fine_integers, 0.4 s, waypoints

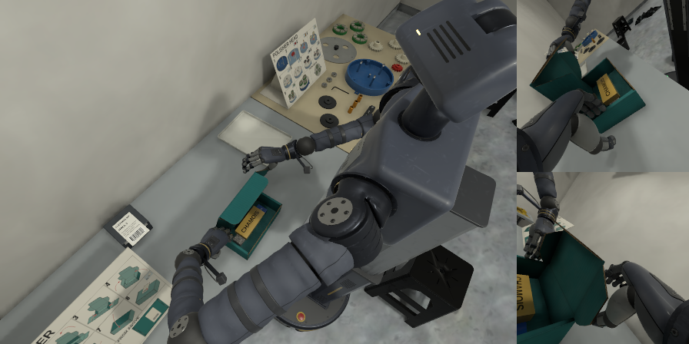R 403 -24 163, 40 51 -76, 53 55 65, 67, tips 13 6 124, 21 89 126, 4 88 126, -12 88 122, -26 87 110. L 341 261 85, 1 -13 -99, 1 99 -13, 52, tips 15 -13 124, 21 -80 125, 4 -80 125, -12 -81 121, -27 -83 109. Base. Camera 125 469 1077, 24 -47 -85, -83 -55 6
40333,-2382,16342,10011,25857,9729,6691,1315,634,12414,2138,8868,12551,407,8782,12553,-1239,8846,12178,-2638,8707,10972,34073,26106,8497,98,31252,-2063,5198,1499,-1319,12429,2091,-8000,12499,405,-8034,12459,-1168,-8068,12089,-2749,-8265,10905,0,0,0

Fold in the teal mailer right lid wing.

39378,-2135,15856,10071,25877,9716,6793,1685,485,12482,2130,8917,12532,412,8800,12506,-1235,8844,12178,-2726,9063,10835,34381,26497,6874,-93,31367,-1396,5401,1511,-1301,12429,2078,-8186,12535,203,-8233,12823,-1241,-8247,12072,-2729,-8321,10901,-8,0,6
